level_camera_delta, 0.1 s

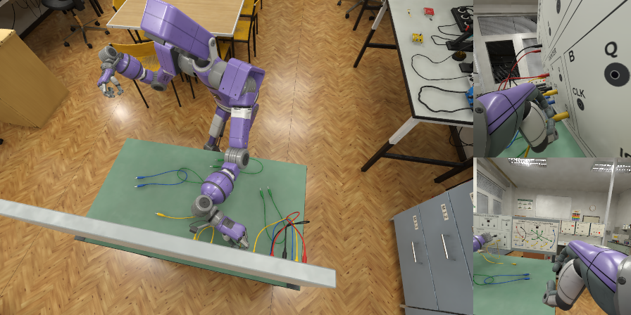R -620 785 799, 38 75 -54, -36 -42 -83, 10, tips 18 29 107, 17 65 108, 6 44 74, -10 40 66. L -19 896 108, 32 76 -56, -85 50 19, 0, tips 17 -38 105, 19 -53 108, 7 -44 64, -10 -41 57. Base. Camera 1018, -4 87 49, 100 4 0

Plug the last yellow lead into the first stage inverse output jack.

R499501496500500500499t500499500i500500500m500500500r500500500 L498500494500501500500t503485491i504517488m500499499r500499499
